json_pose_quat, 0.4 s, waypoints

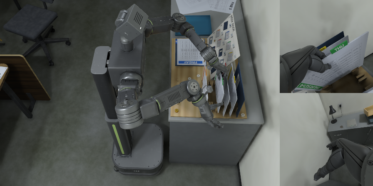R 496 -344 550, 83 20 -53, -4 -91 -41, 81, tips 13 -10 103, 18 89 104, 3 90 105, -11 90 102, -24 88 86. L 586 91 243, 0 -25 -97, -100 1 0, 0, tips 13 -34 104, 18 -44 105, 4 -45 105, -10 -45 102, -23 -44 92. Base. Camera 262 -961 1624, -10 56 -82, 99 7 -8
{"right": {"position": [0.496, -0.344, 0.550], "rotation": [0.176, -0.866, 0.118, -0.452], "gripper": 0.081, "thumb": [0.013, -0.010, 0.103], "index": [0.018, 0.089, 0.104], "middle": [0.003, 0.090, 0.105], "ring": [-0.011, 0.090, 0.102], "little": [-0.024, 0.088, 0.086]}, "left": {"position": [0.586, 0.091, 0.243], "rotation": [0.088, 0.697, -0.706, 0.087], "gripper": 0.000, "thumb": [0.013, -0.034, 0.104], "index": [0.018, -0.044, 0.105], "middle": [0.004, -0.045, 0.105], "ring": [-0.010, -0.045, 0.102], "little": [-0.023, -0.044, 0.092]}, "base": [0.000, 0.000, 0.000]}

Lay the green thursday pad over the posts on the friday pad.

{"left": {"position": [0.586, 0.092, 0.408], "rotation": [0.089, 0.699, -0.704, 0.089], "thumb": [0.018, -0.068, 0.084], "index": [0.016, -0.025, 0.094], "middle": [0.004, -0.037, 0.100], "ring": [-0.009, -0.040, 0.101], "little": [-0.023, -0.041, 0.091]}}
